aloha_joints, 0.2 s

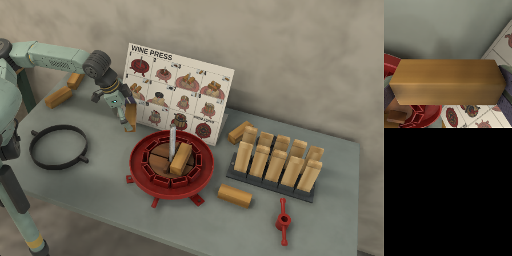R joints -38 95 74 130 85 80 154, 576 -244 135, 14 -34 -93, 92 38 1, 109. Torso joints 619. Base. Camera -263 -708 1068, 67 19 -72, 32 -94 6
[-0.666, 1.663, 1.291, 2.266, 1.487, 1.389, 2.685, 0.91, 0.619, 0.000, 0.000, 0.000]

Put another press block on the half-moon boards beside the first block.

[-0.494, 1.672, 1.299, 2.235, 1.486, 1.379, 2.680, 0.83, 0.619, 0.000, 0.000, 0.000]
